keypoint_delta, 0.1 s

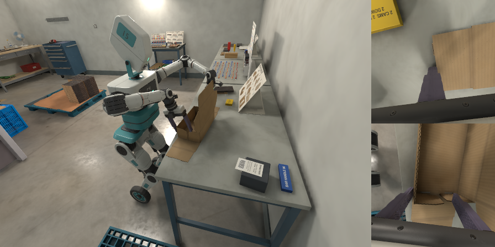R -52 632 854, 32 95 -3, 85 -30 -43, 97. L 167 686 1263, 0 100 1, -42 1 -91, 0. Base. Camera 699, -4 57 82, 100 6 0

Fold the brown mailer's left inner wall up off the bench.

R502518497483494508480516509 L500486495497500495500500503 B500500500
